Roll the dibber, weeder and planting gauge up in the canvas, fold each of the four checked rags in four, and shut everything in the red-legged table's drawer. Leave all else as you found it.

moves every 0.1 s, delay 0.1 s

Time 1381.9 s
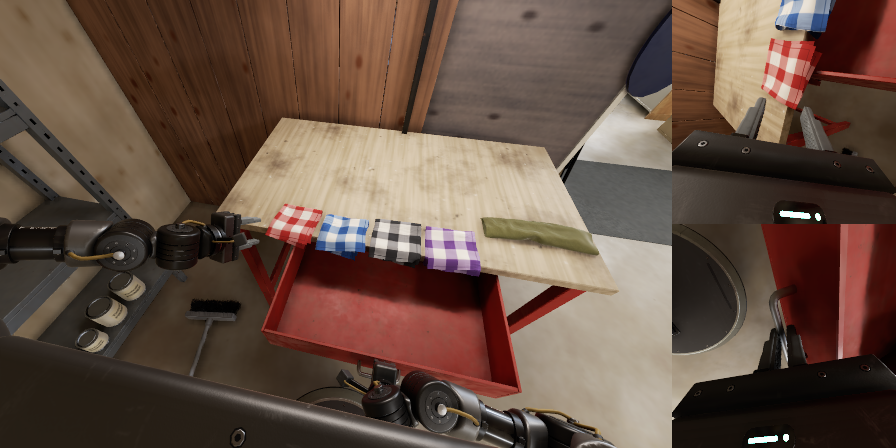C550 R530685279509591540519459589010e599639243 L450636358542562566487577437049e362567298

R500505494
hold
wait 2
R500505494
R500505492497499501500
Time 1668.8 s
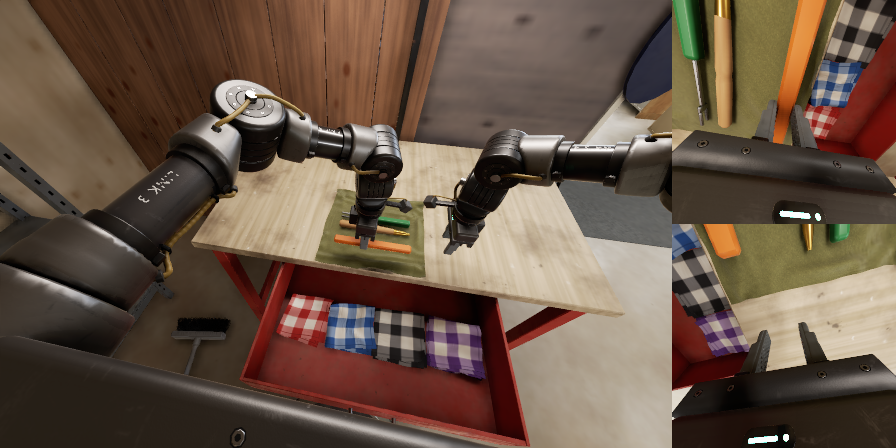C550 R579642351502600508518491598040e616544308 L523644353499600497480497402021e470550339

B530500500
B542500501
B550500501
B552500501
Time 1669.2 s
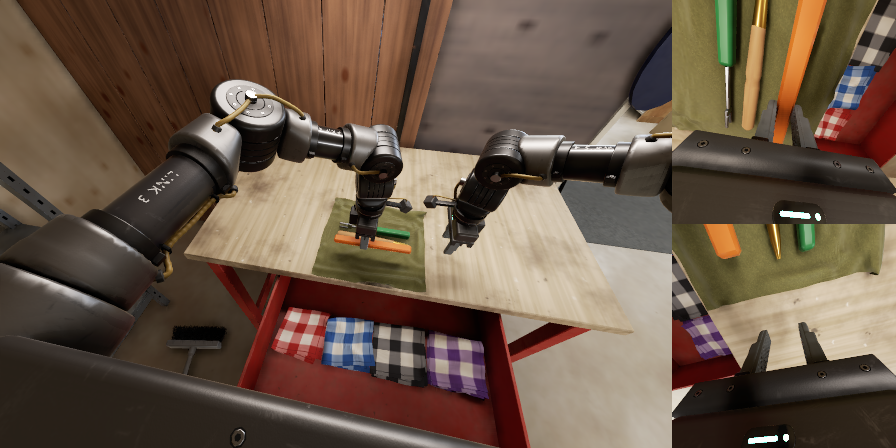C550 R579642351502600508518492598040e616544307 L523644353499600497480497402021e470550339

B549500501
B539500501
B526500500
B511500500
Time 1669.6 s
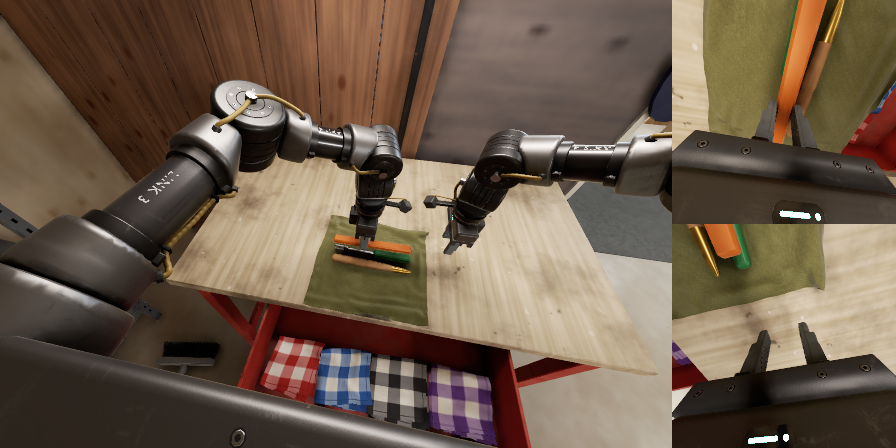C550 R579643350502600508518492598040e615544306 L523645353499600497480496402021e470550338

hold
hold
hold
hold
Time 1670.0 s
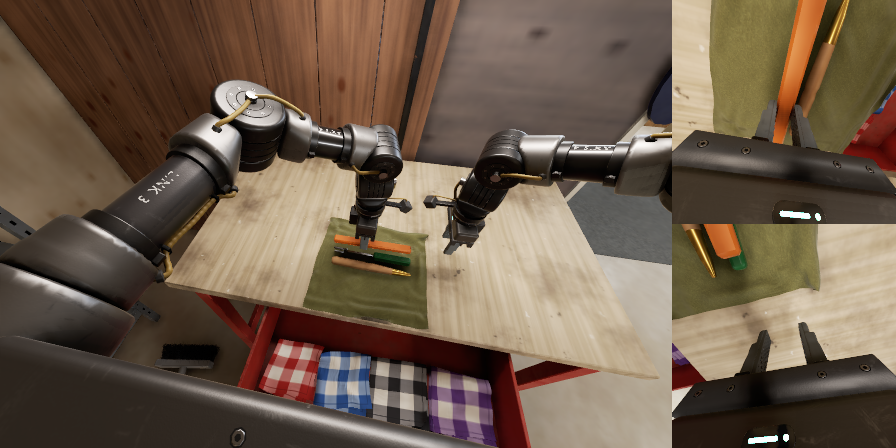C550 R579642351502600508518491598040e616544308 L523644353499600497480497402021e471550340

hold
L501502503
L502502505
L503506510499501500500
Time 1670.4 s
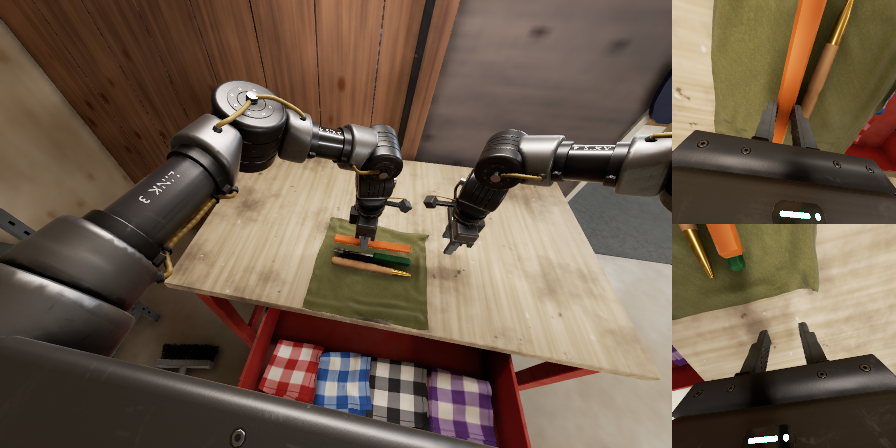C550 R579642351502600508518492598040e616544307 L523645354499600497480497402021e471550339

L504509516
L505512517499501500500
L504512513499501500500
L502512508
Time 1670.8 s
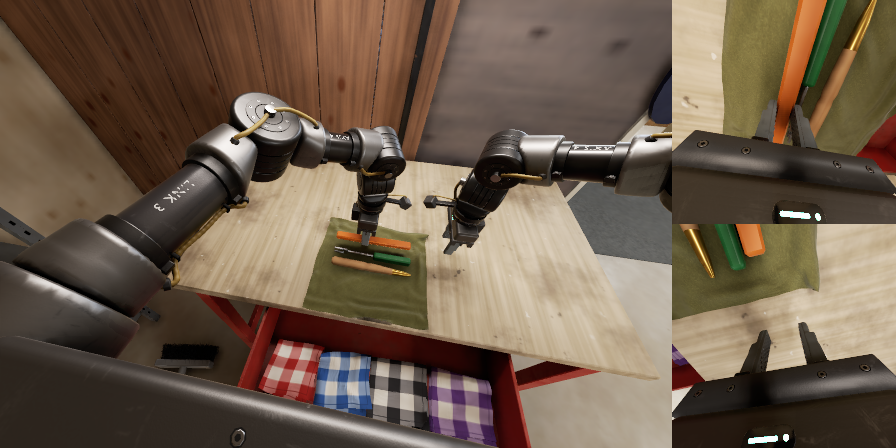C550 R579642351502600508518492598040e615544307 L525650360499600495479495402021e477554336

L501512503
L501512502
L501513501
L500512501
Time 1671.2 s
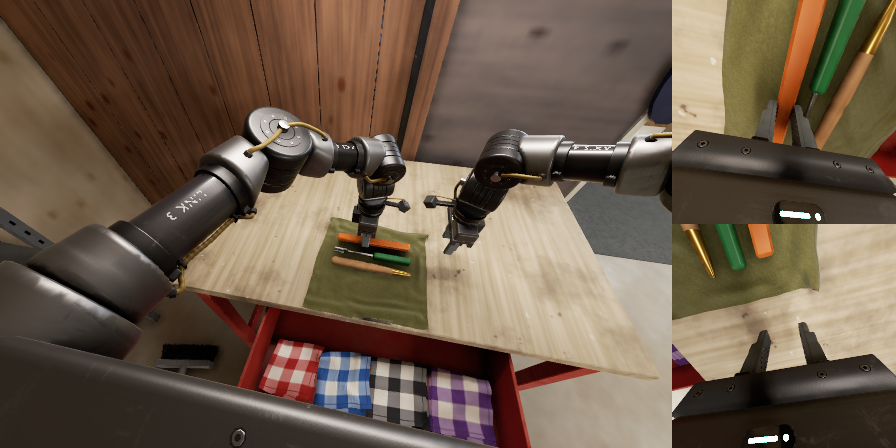C550 R579642351502600508518492598040e616544307 L526655361499600495479495402021e480559335

L500509500
L499506497
L499503495
L499501494
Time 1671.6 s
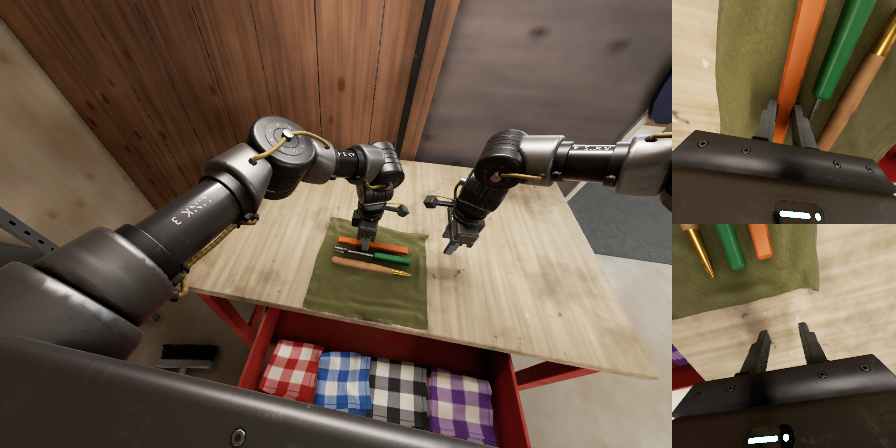C550 R579642351502600508518492598040e616544307 L525658361498600495479495402021e480561335

L499501493
L499501492
L498501492
L498501492
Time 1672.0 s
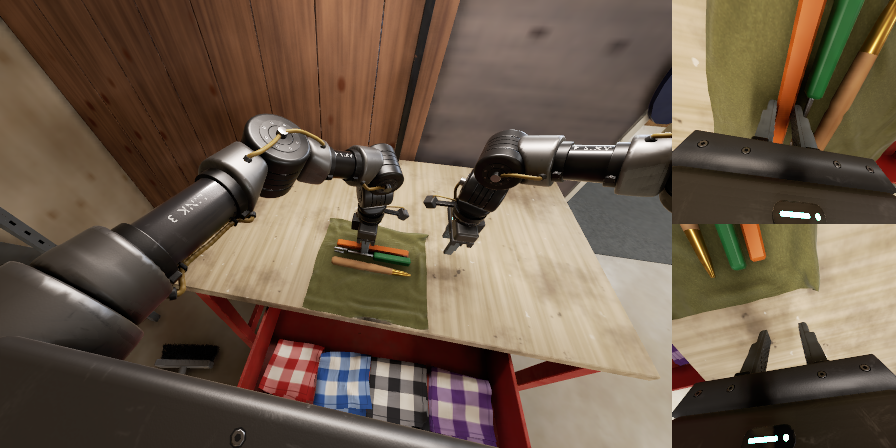C550 R579642351502600508518492598040e616544307 L525658358498600495479495402021e477560336

L498501493
L499501493
L499501493
L499502494
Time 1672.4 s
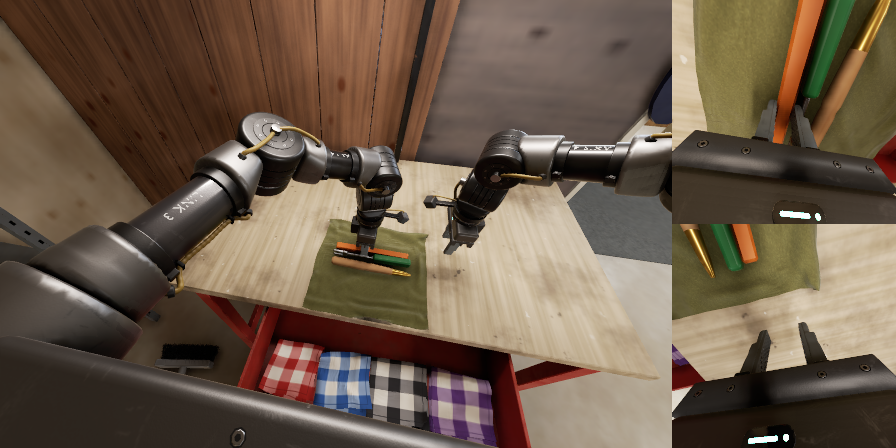C550 R579642351502600508518492598040e616544307 L525658355498600495479495402021e476560337

L499502496
hold
L500503498
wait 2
L499503500
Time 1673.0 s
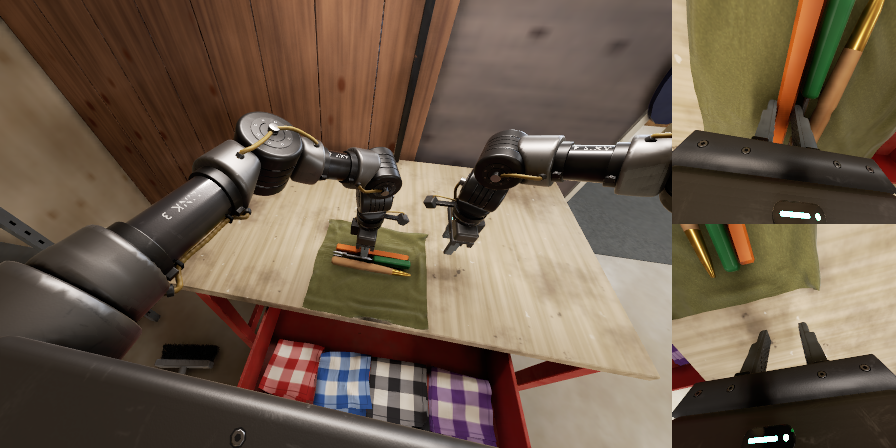C550 R579642351502600508518492598040e616544307 L524658354499600496479495402021e475560337

L500503500499500499507
hold
L500503501499500500510
L500503502499500500507
L500501502
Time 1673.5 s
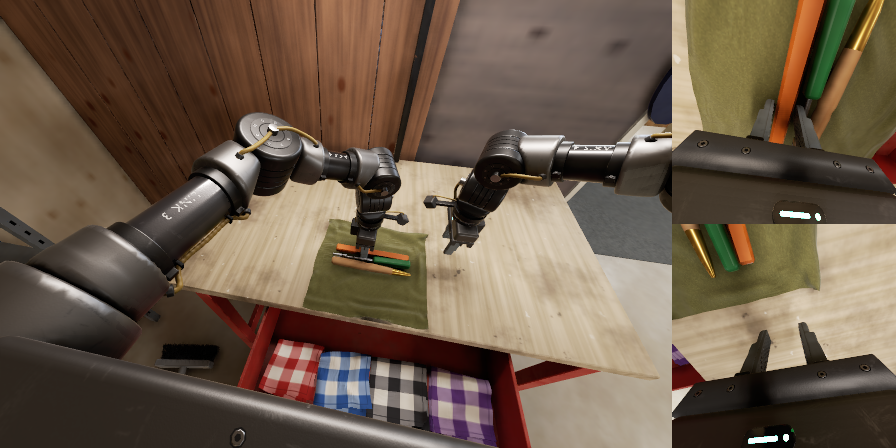C550 R579642351502600508518492598040e616544307 L525658355499600495479494402031e476561337

hold
hold
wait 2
L500499500
R500500501 L499496501
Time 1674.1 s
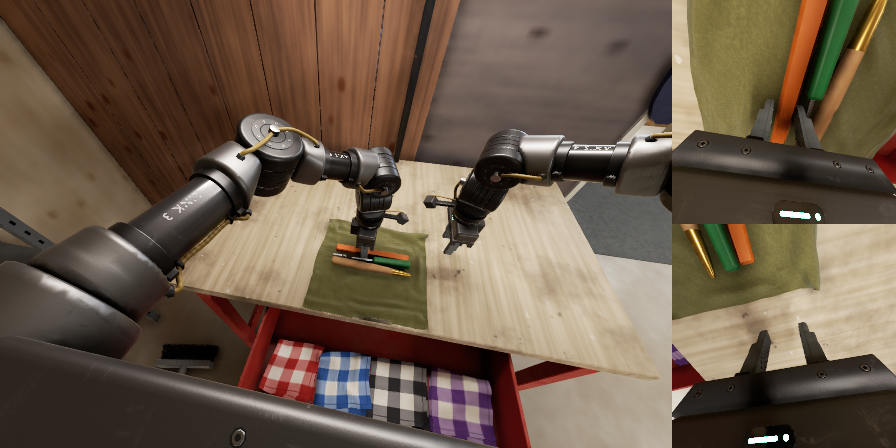C550 R579642351502600508518492598040e616544307 L525658355499600494479494402028e475561337

R499501503 L499492501
R498501504499500500497 L499488501
R497501505499500501497 L499485501
R497501506499501501500 L497484503
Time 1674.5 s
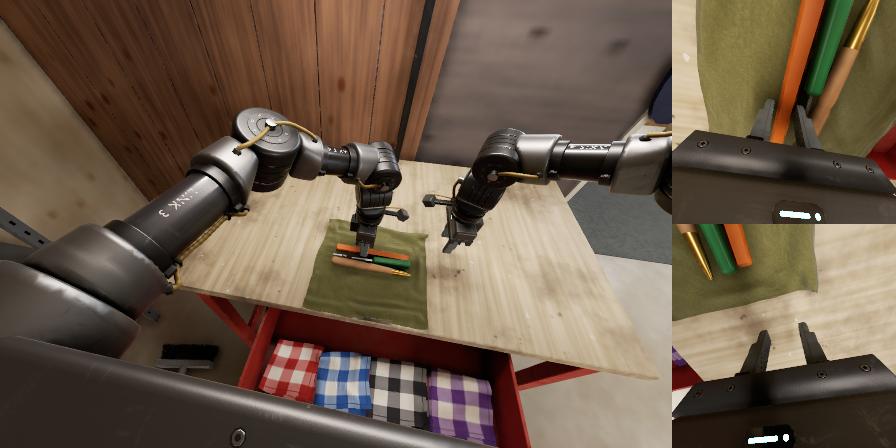C550 R578642352501600507518493598037e614545308 L524654355499600494479494402028e474558337

R496502507 L493485508501500500500
R494502508499500500500 L489488513
R491503509498500500500 L484491518501500500500
R490503511498500500500 L480494522502499500503e487491504
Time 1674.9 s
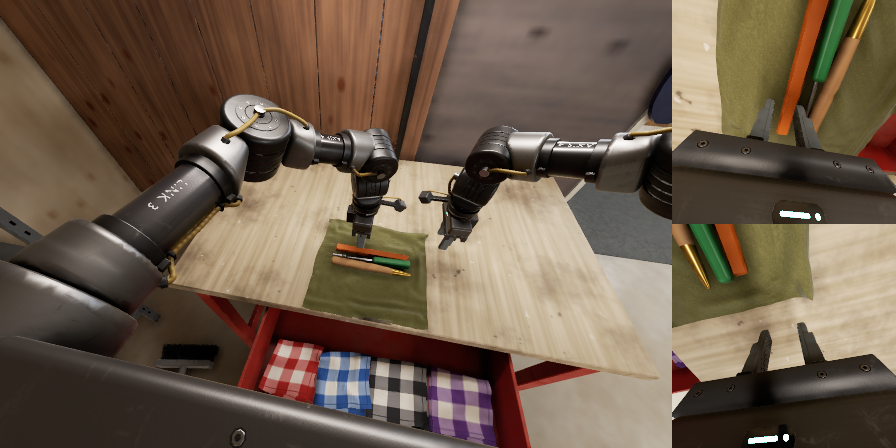C550 R576643356501600505518494598037e610546310 L520649360499600496479496402028e470554339

R489503512498500500500 L478495525
R489503512 L478496525502499500500
R489503511498500501500 L479496525502500499500
R489504511498500501497 L480498524502500499500
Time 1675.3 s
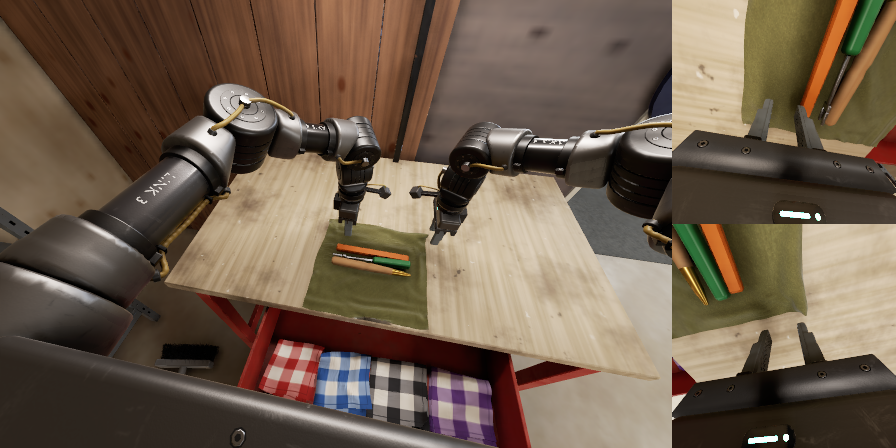C550 R571645360500600503518497598037e602548314 L511647370500600498480498402031e465551341

R489505511 L483500523
R489506511499500500500 L487503521501500500503
R491506509499500500500 L491505517
R493505508 L494506514
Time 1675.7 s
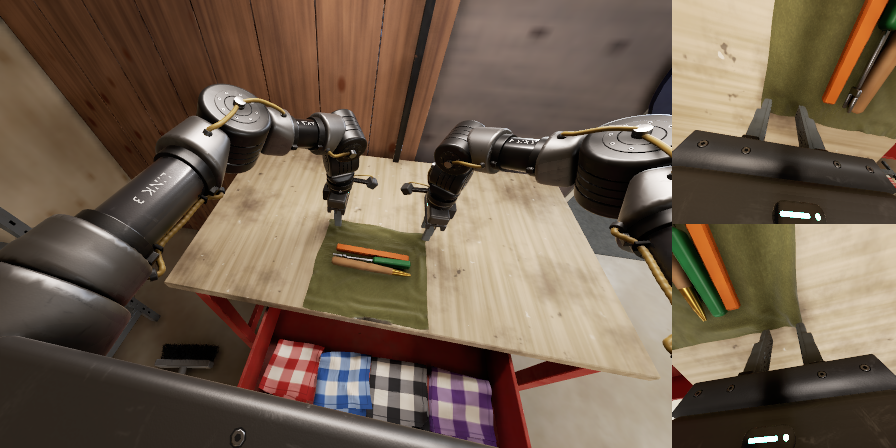C550 R567647365500600500518500598034e595551316 L505648379500600500480500402034e464553341

R495504505 L497505509
R497503503500500500500 L499503506
R499501501
hold
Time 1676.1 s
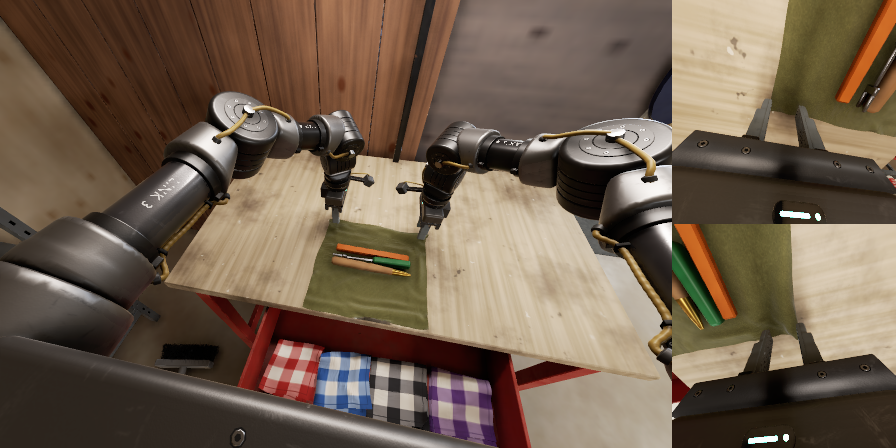C550 R566648366500600500518500598034e591552317 L505649382500600500480500402034e466555340

L499500500
hold
R500500500
R500501501
R501502501 L500502500
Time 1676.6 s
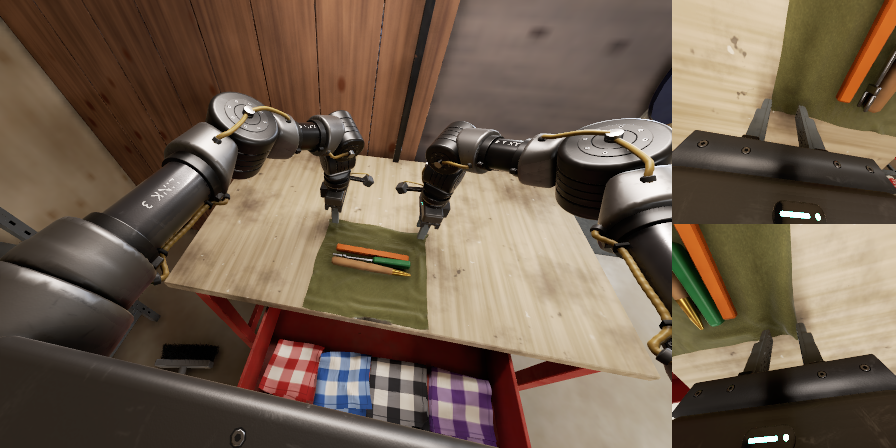C550 R566648367500600500518500598034e591552317 L504649382500600500480500402034e466555340

R501504503500500500497 L499505500500499500496
R502506505 L498508500
R502507506 L498509500500500500493
R503509507 L497511500
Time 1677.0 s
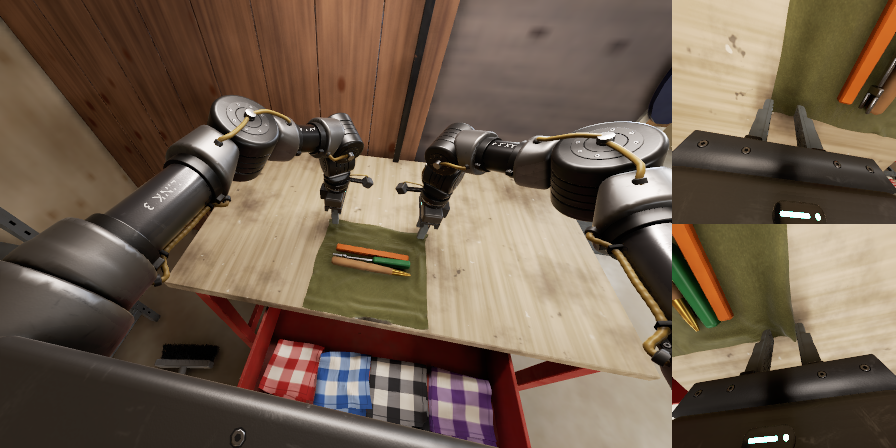C550 R566650368500600500518500598031e589554318 L504652382500600500481500402027e466557340

R503510506500500500497 L498511500
R502510505 L498510500
R501508504 L499508500
R501508502 L499506500
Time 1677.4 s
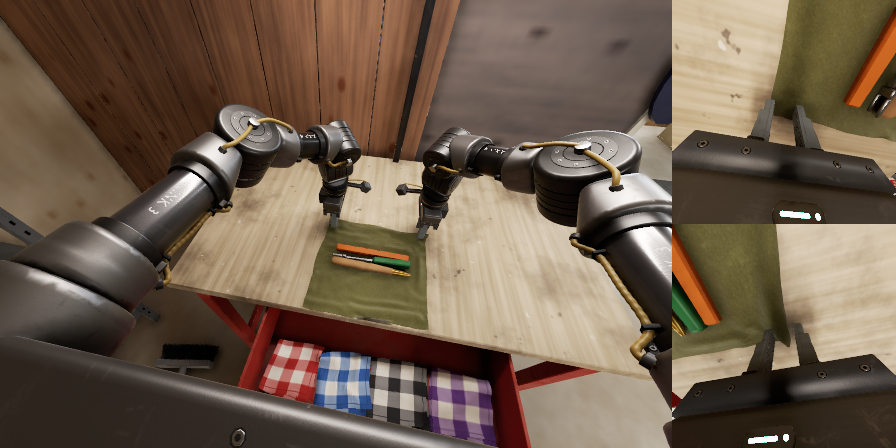C550 R567654371500600500518500598028e586558318 L503656382500600500480500402027e466560340

R501508501 L500505500
R500507500 L500505500
R500507500 L500505500
R500506500 L500503500500500500497
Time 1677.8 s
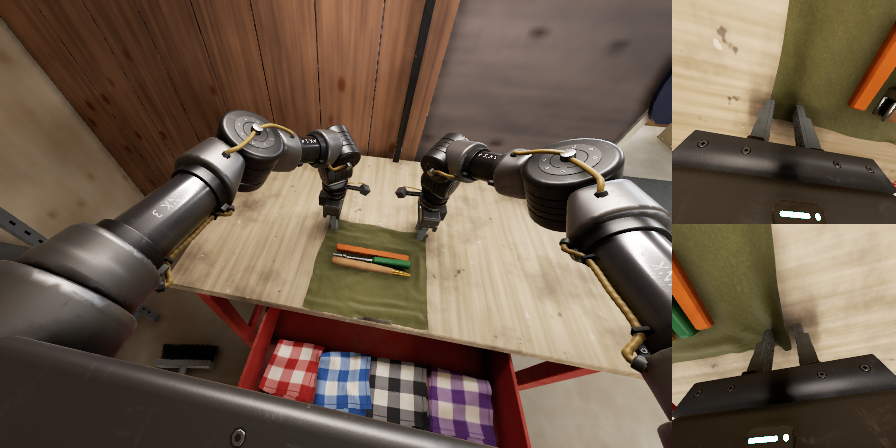C550 R567657371500600500518500598028e585560318 L503658382500600500480500402027e467562339

R500505500 L500502499
R500503500 L500503499
R500503500 L500503500
hold
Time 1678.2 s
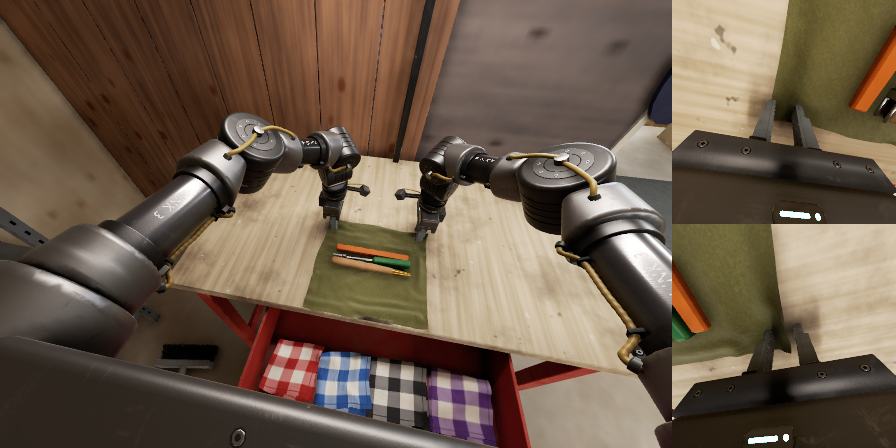C550 R568659371500600500518500598028e584561318 L503659383500600500480500402024e467562340

hold
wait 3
R500503500500500500496 L500503500500500500497
R500503499 L500503499
R500503499500500500495 L500503498500500500493
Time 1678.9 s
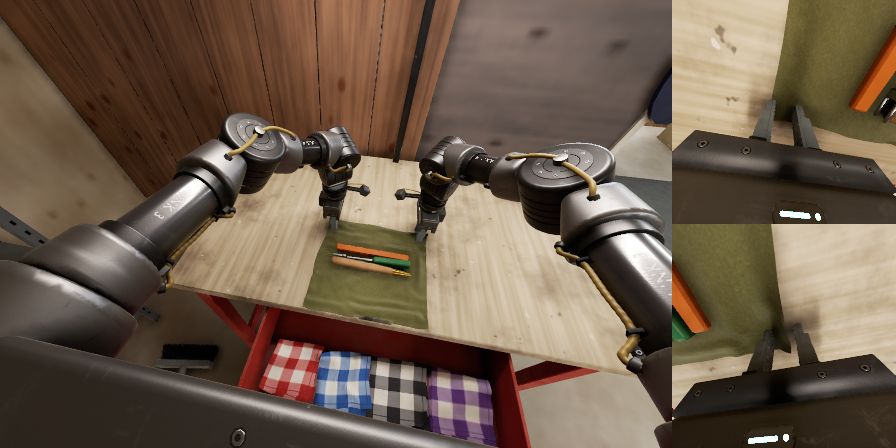C550 R567659371500600500518500598024e584561319 L503659383500600500480500402024e467562340

R500503498 L500503497
R500503498500500500496 L500503498500500500496
R499503497 L500503498
R499503498500500500496 L499503497499500500493
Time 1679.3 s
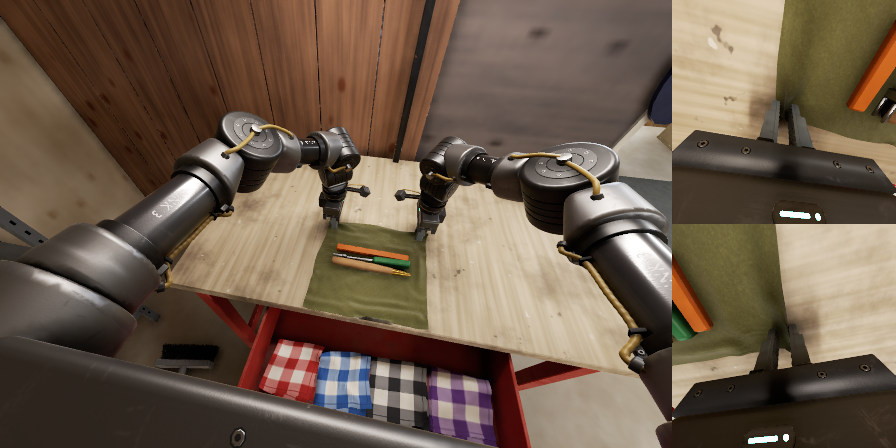C550 R567659370500600500518500598016e585561318 L503659382500600500480500402013e466561340

R500503497 L499503496499500500493
R500503498500500500494 L499503497500500500495
R499503497500500500494 L499503497
R499503497 L499503497
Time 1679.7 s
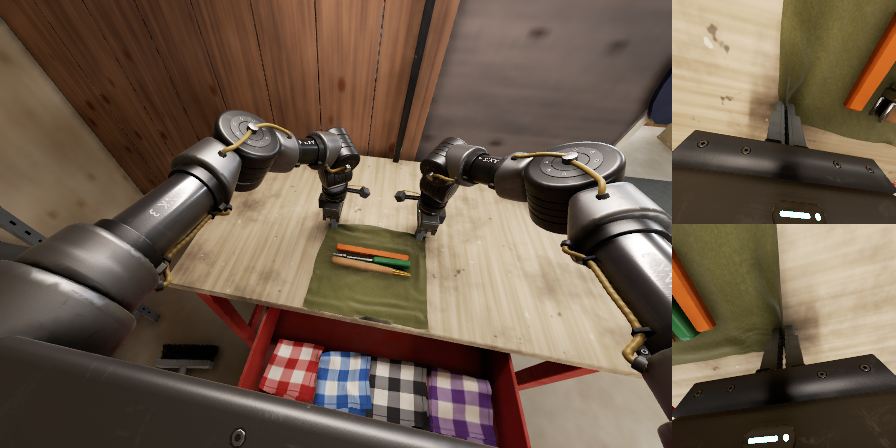C550 R567659369500600500518500598002e586561318 L503659380500600500480500402002e464561340

R499503497
R500503497
hold
hold
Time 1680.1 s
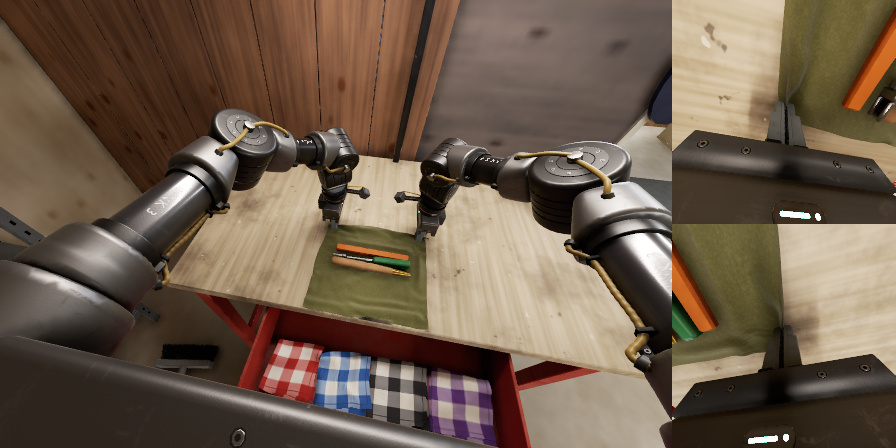C550 R567659369500600500518500598002e588560318 L502659380500600500480500402002e464561341

R500503499
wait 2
R500501498 L499502498500500500500
R500499498501500500500 L499500497501500500500
R500496497503500500500 L499497497503500499500
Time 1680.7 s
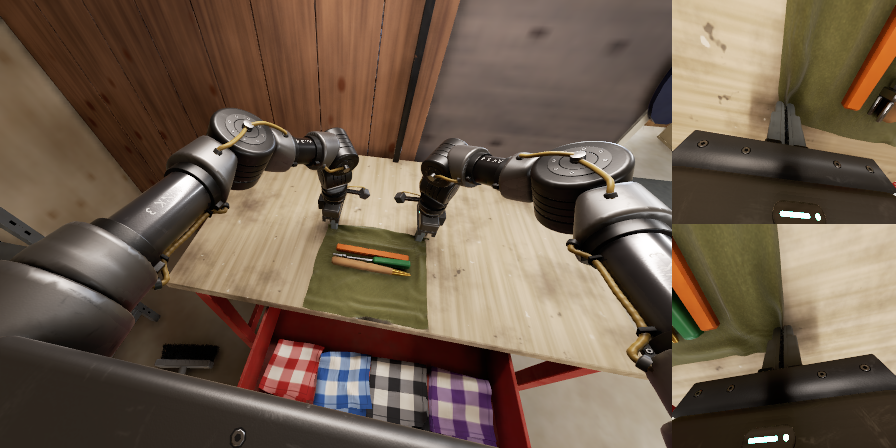C550 R567658368500600501518499598002e589560317 L502658379500600501480501402002e463560341

R499491496505500499500 L499493496504500499500
R499487495506500499500 L499488495506500499500
R498485494507500499500e519484495 L499486494507500499500
R499486493507500499500 L500486493507500498500e482485504
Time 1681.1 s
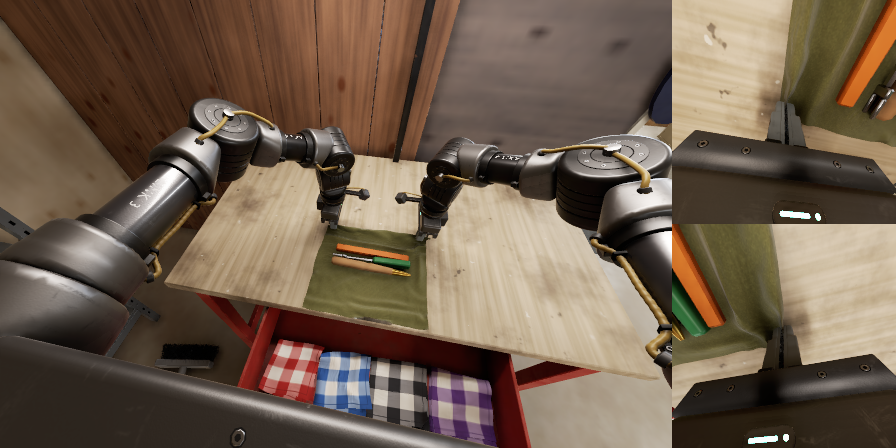C550 R566654366502600509518491598002e596555316 L502655378501600509480509402002e455556342

R499486492507500499500 L499488493507500498500e483487503
R498488491507500499500 L498488492507500498500e484487503
R498488490508500499500 L498489490507500498500
R498489489508500499500 L498490490508500499500
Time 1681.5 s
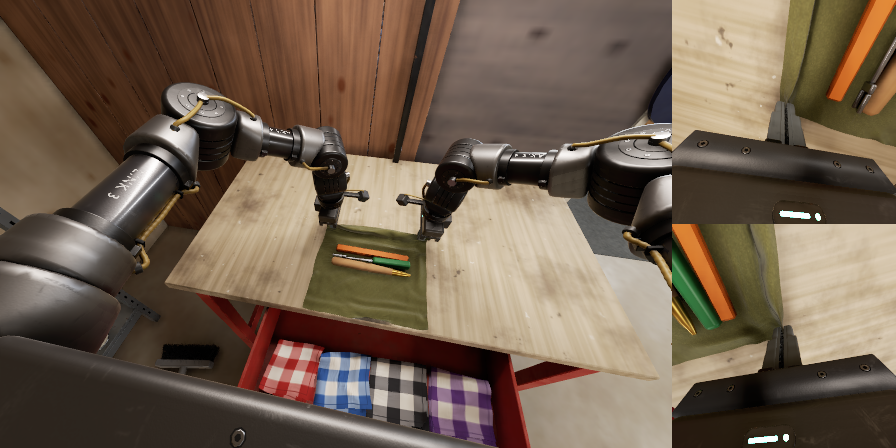C550 R566649362503598519518480596002e603551313 L501650374504598519481519404002e449551343

R498489489507500498500 L498490490508500499500
R498490489507500498500 L499491489508500499500
R498491488508500498500 L498492489507500499500
R498493487508500499500 L497493489507500499500
